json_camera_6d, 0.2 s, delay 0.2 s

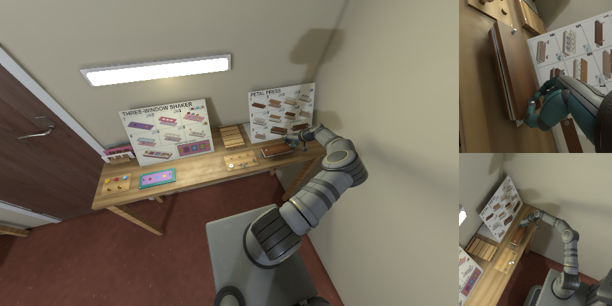R 356 -48 903, 17 51 84, -71 -54 46, 8, tips 15 24 91, 16 52 92, 5 37 54. Base. Camera 1543, 0 -62 -79
{"arm": {"position": [0.356, -0.048, 0.903], "rotation": [-0.689, 0.672, -0.272, -0.706, -0.536, 0.463], "gripper": 0.008, "thumb": [0.015, 0.024, 0.091], "index": [0.016, 0.052, 0.092], "middle": [0.005, 0.037, 0.054]}, "base": [0.000, 0.000, 0.000]}

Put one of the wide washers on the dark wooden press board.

{"arm": {"position": [0.356, -0.048, 0.903], "rotation": [-0.689, 0.672, -0.272, -0.706, -0.536, 0.463], "gripper": 0.012, "thumb": [0.015, 0.020, 0.091], "index": [0.015, 0.055, 0.092], "middle": [0.005, 0.037, 0.054]}, "base": [0.000, 0.000, 0.000]}
